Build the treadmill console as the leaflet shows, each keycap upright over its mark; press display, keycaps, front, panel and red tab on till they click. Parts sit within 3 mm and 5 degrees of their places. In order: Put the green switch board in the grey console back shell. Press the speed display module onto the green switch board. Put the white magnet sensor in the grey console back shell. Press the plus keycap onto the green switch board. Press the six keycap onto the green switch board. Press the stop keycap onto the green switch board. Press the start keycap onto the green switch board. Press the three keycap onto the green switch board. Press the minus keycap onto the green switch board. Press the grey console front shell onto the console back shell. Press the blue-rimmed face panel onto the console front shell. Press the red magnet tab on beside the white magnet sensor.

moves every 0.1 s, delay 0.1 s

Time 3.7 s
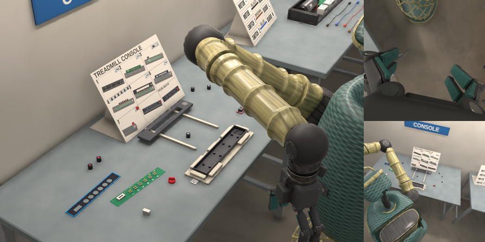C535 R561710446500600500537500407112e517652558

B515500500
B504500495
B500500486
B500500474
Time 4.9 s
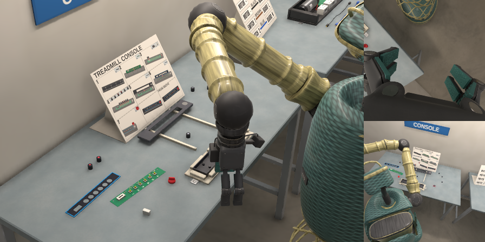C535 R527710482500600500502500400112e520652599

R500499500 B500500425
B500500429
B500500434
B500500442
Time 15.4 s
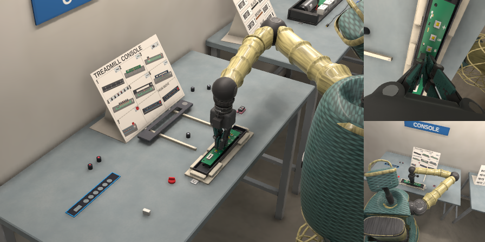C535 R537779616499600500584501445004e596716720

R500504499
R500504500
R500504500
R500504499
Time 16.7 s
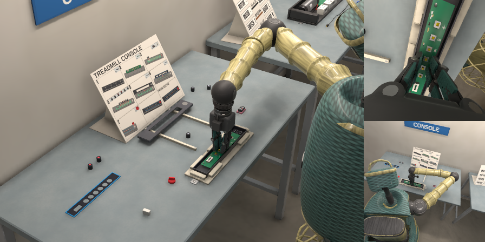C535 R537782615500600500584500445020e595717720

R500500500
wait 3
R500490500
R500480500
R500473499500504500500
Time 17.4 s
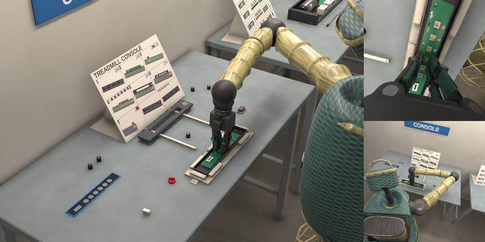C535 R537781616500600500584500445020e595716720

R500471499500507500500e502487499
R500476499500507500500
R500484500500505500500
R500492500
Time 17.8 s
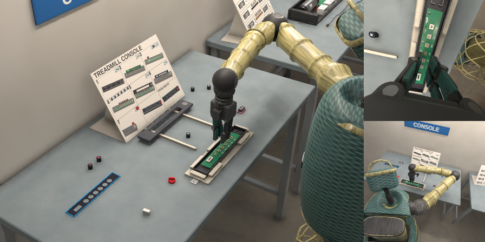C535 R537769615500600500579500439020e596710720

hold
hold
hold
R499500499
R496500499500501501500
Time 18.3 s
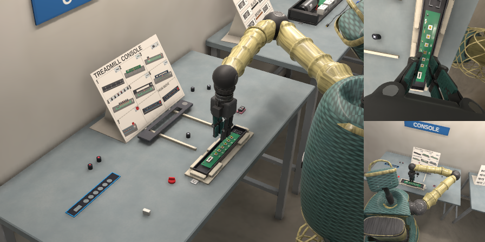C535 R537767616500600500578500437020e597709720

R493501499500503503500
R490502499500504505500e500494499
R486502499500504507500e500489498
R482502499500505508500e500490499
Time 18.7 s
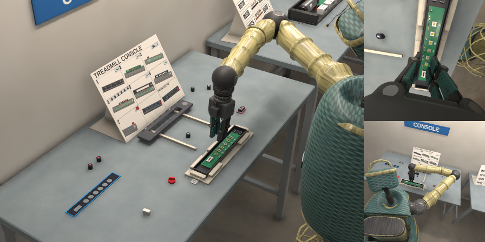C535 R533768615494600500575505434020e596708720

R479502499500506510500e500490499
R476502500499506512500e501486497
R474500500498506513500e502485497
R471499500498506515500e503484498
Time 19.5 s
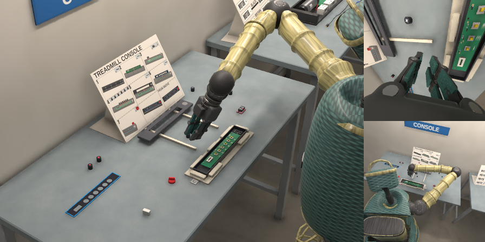C535 R510768616457590500555527421020e596695717

R469489500495501518500e506476495
R472487499494500518500e507476494
R475486498494498517500e508475494
R478485498494496516500e510474494
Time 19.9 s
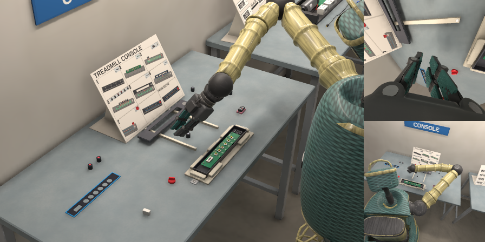C535 R496763616435576494546534418020e598685714

R483485498494494515500e511473493
R488486497494492513500e512473493
R493487497494490511500e514473493
R499491499495488508500e515473492
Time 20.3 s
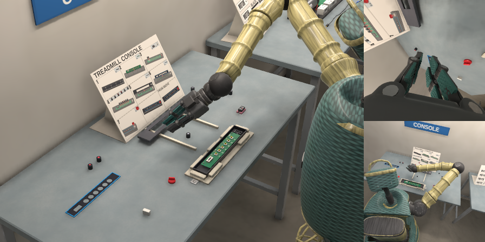C535 R489757615422559481547536420020e602673711

R505495500497487505500e516473491
R511498502498487502500e517473490
R516502506499487498500e518473490
R521505510501487496500e519473489
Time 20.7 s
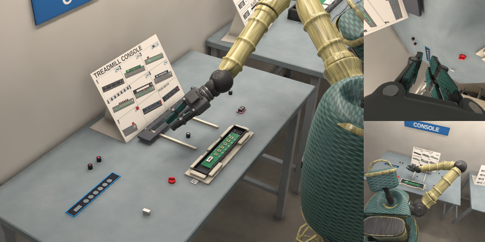C535 R492755615424553463560536428020e609662707

R525510514503488493500e519473488
R529513519504489490500e519474487
R532514524505490489500e520474486
R536516529507492487500e520474485
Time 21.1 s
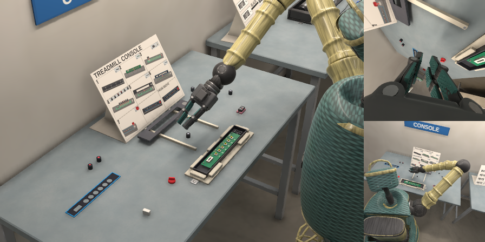C535 R504760623438563453575531442020e618651703

R537516533509494485500e520475485
R541517541511495483500e521475484
R542515544511497483500e521478485
R540513544512499484500e518480485
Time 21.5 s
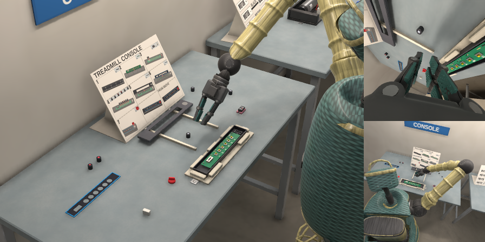C535 R521767638456579457585521452020e628642699

R539511545512500485500e517481485
R538507545512501485500e516482485
R537504544512502486500e514484486
R536503542512503487500e513485487
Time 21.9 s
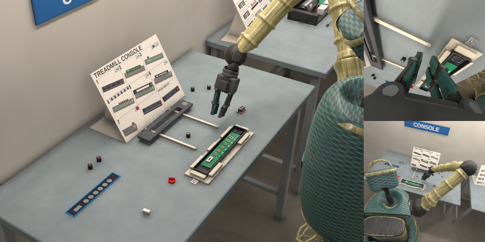C535 R539771658475593472588510454020e638636694

R533501539512504488500e511487487
R530499536511504489500e510489488
R527498532510504490500e508491490
R524498528509504492500e507492491
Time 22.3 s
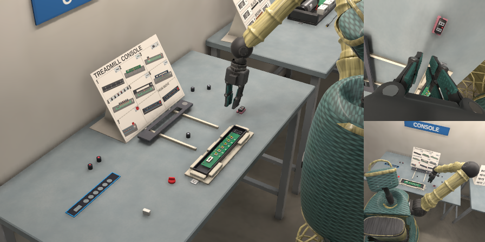C535 R553771676490599488586503449020e645631690

R519497523508503493500e505493492
R515497518506502494500e503494493
R511497513504502496500e501495495
R507498508503501498500e500496496
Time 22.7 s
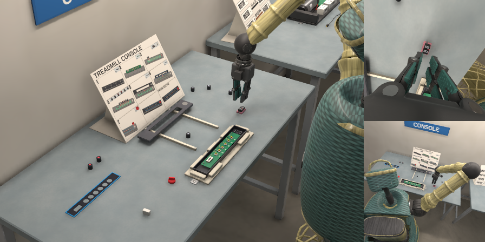C535 R562770685498600498584500446020e649629688

Re499498497
R500500500501500499500
hold
hold
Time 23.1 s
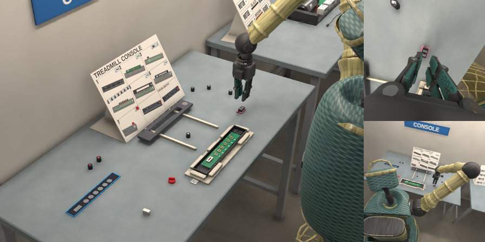C535 R563770687500600500584500445020e649628687

hold
R501508501500500500514
R501517503
R502524504e487509510
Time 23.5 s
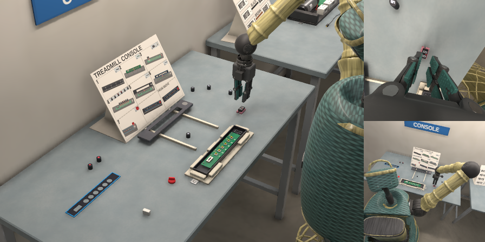C535 R563772687500600500584500445030e648628687

R502526505e486510511
R502523503500500501500e485508507
R500517501
R499511499
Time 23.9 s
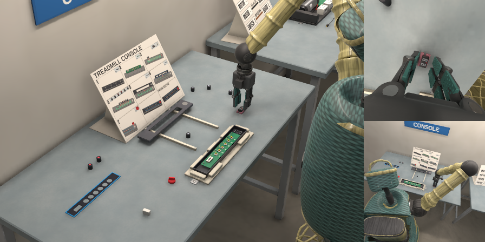C535 R564783689500600500584500445034e641632691

R500507499
R500504500
hold
hold
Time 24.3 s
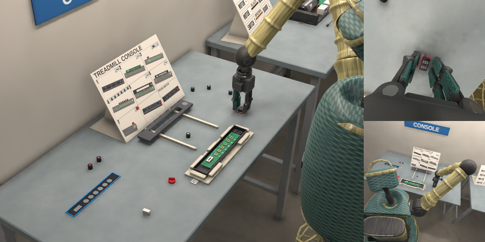C535 R564786689500600500584500445034e638633691

R500499499
hold
hold
R500500500500500500466
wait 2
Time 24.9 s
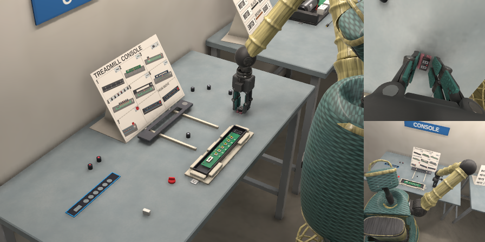C535 R564786689500600500584500445026e638633691

hold
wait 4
R500496499
R500492499
R499485497
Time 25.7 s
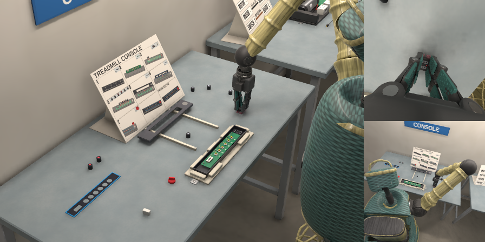C535 R564785689500600500584500445017e638633691

R497478493
R493471484
R489468475500500499500e509487486
R485469465e500486483
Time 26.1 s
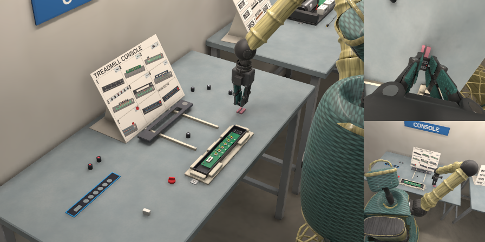C535 R562775685499600500583501445017e643629687

R482473456e491485480
R478480447e479484477
R475486442
R474492439
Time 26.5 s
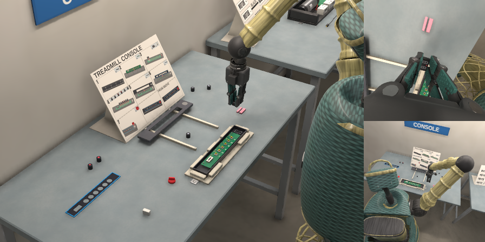C535 R553764664500600501584500445017e638622678

R474495438
R474498438
R474500438e460495470
R473502438e459497469
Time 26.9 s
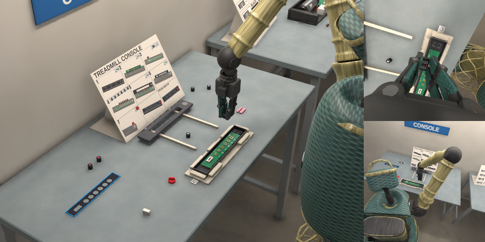C535 R541762637501600501584500445017e621616662

R474504440e459499467
R476506444e461501468
R478508449e464503470
R482511458e469505473
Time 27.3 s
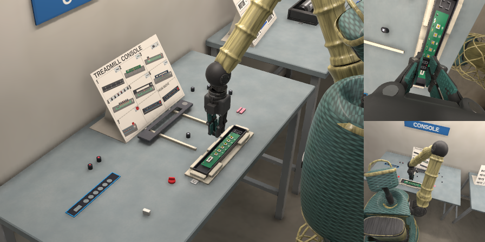C535 R531764612501600501584500445017e603614647

R485512467e473506477
R489512475e478506483
R492511483e483506488
R496510491e488505493
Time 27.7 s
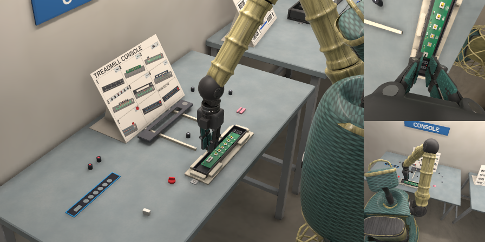C535 R525769599501600500584500445017e591616635

R498507496e492503496
R499505498e495502497
R500503499e497502498
Re499501500
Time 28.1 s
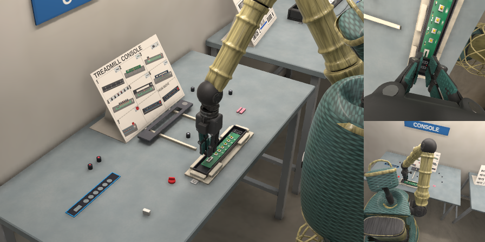C535 R524772597500600499584500445017e586618633

hold
hold
R503505503501500500500
R506510505
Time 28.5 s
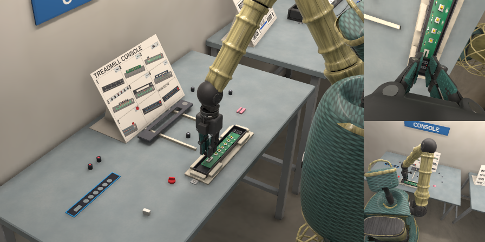C535 R524772597500600500584500445017e586618633

R506513504
R504513503
R502510502
R501506501500499500500
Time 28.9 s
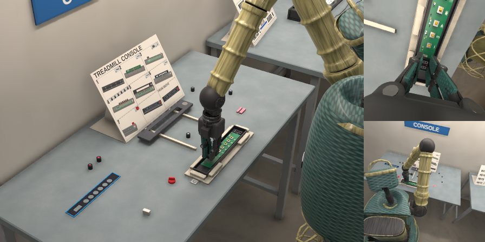C535 R526778599500600500584500445017e584619631

R500504500
R500504500
R500504499
R500505499
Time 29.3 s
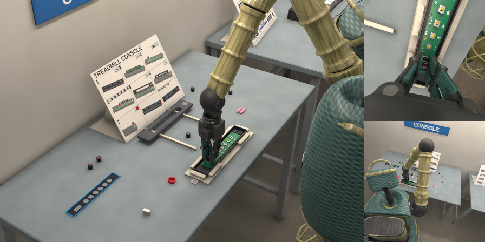C535 R526779599500600500584500446017e582620631

R500506500
R500508500
R500508500
R500507500
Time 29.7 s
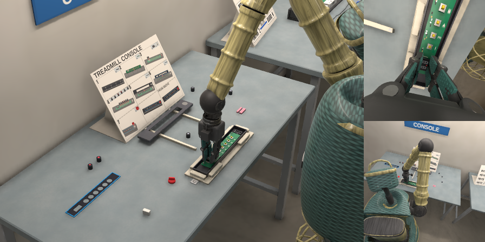C535 R526780599500600500584500446017e581620630

hold
hold
R500505500
R500502500
hold
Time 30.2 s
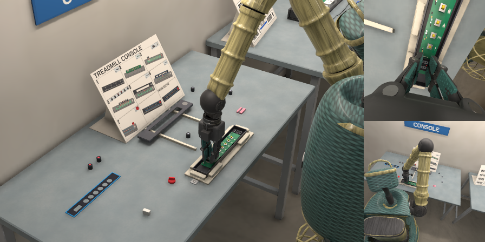C535 R526780599500600500584500446017e581620630

hold
R500501500501500500513
hold
R500500500
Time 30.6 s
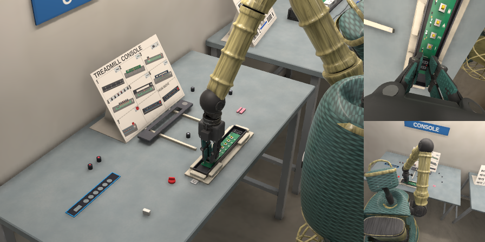C535 R526780599500600500584500446021e581620630

hold
hold
hold
hold
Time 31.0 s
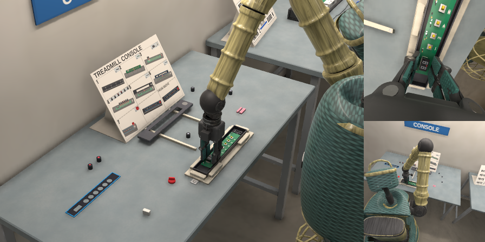C535 R526781599500600501584500446030e581620629

hold
R500497500500500500510
R500493499
R497487496
R493482492499500500500
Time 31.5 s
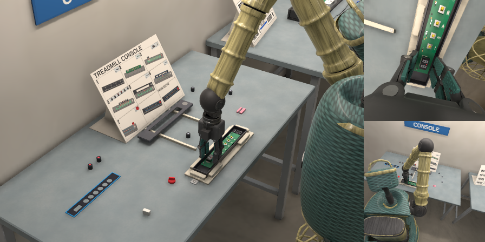C535 R526778599500600501584500446040e582620630

R487479484499499501500
R480477477498499501500
R473479467498498501500
R466483460497497502500e486508496
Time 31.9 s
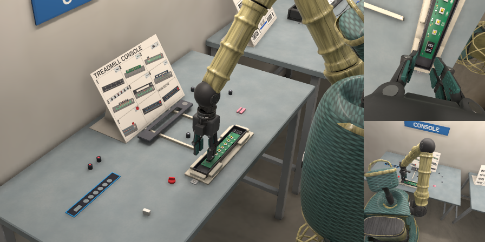C535 R519769590499600499585500447040e585618631

R461489454496497502500e478513493
R458493452495497503500e472516489
R457497450495496503500e469518485
R458500449495496503500e468520483
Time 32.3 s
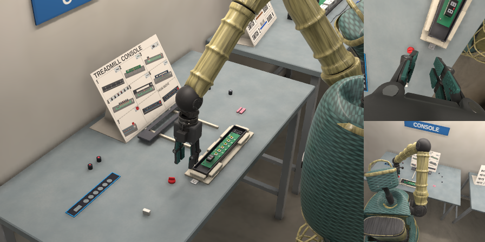C535 R502764571496600493587500451040e577623627

R458503451494496503500e468523483
R459505453494496503500e469524483
R463507455495497503500e470525481
R467509459496498502500
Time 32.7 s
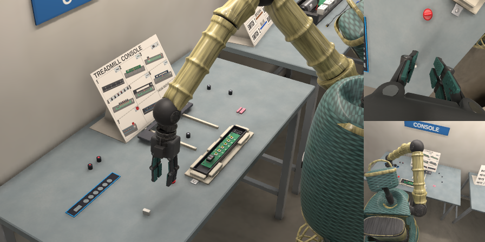C535 R482766547493599485590500457040e559635616

R472511467497498502500
R478513474
R485513482498499502500
R490512488
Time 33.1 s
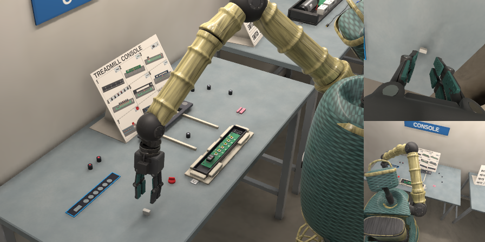C535 R472770536492598482591500459040e552642610

R494510494
R496508498
R499505499
R500503499
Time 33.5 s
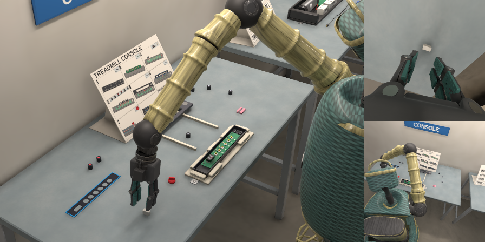C535 R470774533491598481591500459040e548646608

R501501500
hold
R500500501
hold
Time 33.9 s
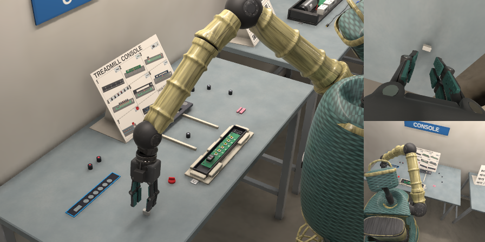C535 R470774533491598481591500459040e548646608

R500501500
R500508501500501500500
R500517502
R499520501
R499518501
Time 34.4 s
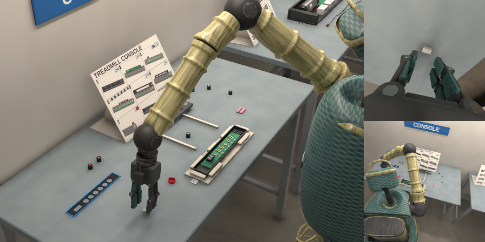C535 R470778534491598481591500458040e547648607

R500513501
R501509500
hold
hold
